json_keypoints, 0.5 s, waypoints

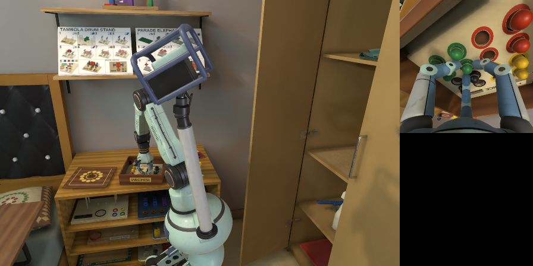R 116 -400 30, -7 -9 -99, 37 -93 6, 26, tips 0 -21 145, 19 10 145, -18 10 146. Base. Camera 86 1085 858, -18 -91 -36, -98 19 1
{"arm": {"points": [125.1, -388.5, 148.8, 107.9, -378.2, 28.2, 124.8, -421.1, 31.0], "thumb": [0.0, -20.5, 145.3], "index": [18.9, 10.5, 145.4], "middle": [-18.5, 10.4, 146.0]}, "base": [0.0, 0.0, 0.000]}

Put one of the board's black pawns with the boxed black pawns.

{"arm": {"points": [97.8, -421.7, 215.6, 81.1, -410.9, 94.5, 99.7, -458.2, 98.4], "thumb": [0.0, -22.6, 146.1], "index": [20.5, 11.0, 146.0], "middle": [-20.1, 11.5, 146.0]}, "base": [0.1, 0.0, 0.000]}
